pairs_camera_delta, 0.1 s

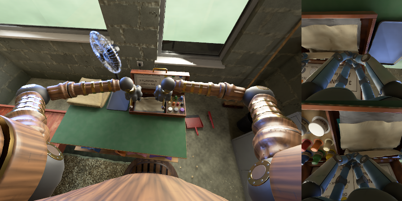R 79 -27 936, -7 22 97, -66 -74 12, 0, tips 0 -10 181, 11 -1 182, -1 10 183, -11 1 184. L -110 -27 937, 10 23 97, -75 66 -8, 0, tips 0 10 180, 12 4 181, 0 -8 183, -14 -4 182. Camera 1708, 0 -53 -85

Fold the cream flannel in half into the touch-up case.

R: position x=+0 y=+2 z=+1 rotation rx=-0.1 ry=+0.0 rz=+0.0 thumb thumb_x=+0 thumb_y=+28 thumb_z=-19 index index_x=-42 index_y=+2 index_z=-32 middle middle_x=+1 middle_y=-45 middle_z=-32 ring ring_x=+46 ring_y=-1 ring_z=-32 | L: position x=+0 y=+1 z=+0 rotation rx=-0.4 ry=+0.0 rz=+0.0 thumb thumb_x=+0 thumb_y=-27 thumb_z=-19 index index_x=-41 index_y=-4 index_z=-31 middle middle_x=+0 middle_y=+43 middle_z=-31 ring ring_x=+42 ring_y=+3 ring_z=-30
